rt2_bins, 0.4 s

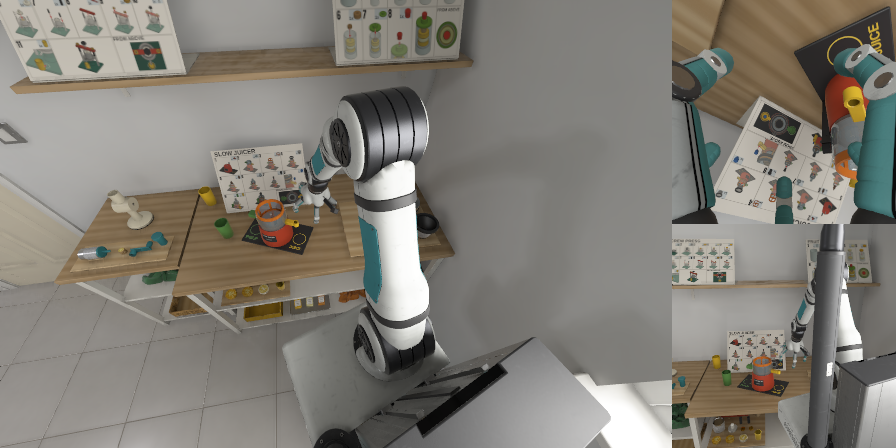R 620 -55 975, 39 -4 -92, 54 82 20, 134, tips 0 -75 147, 71 -23 147, 44 60 147, -44 61 147, -71 -23 147. Base. Camera 10 153 1647, 56 -28 -78, -45 -89 0

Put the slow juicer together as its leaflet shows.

0 97 65 126 106 94 126 39 128 128 128 128 128 128 128 128 128 128 128 128 128 128 128 128 128 128
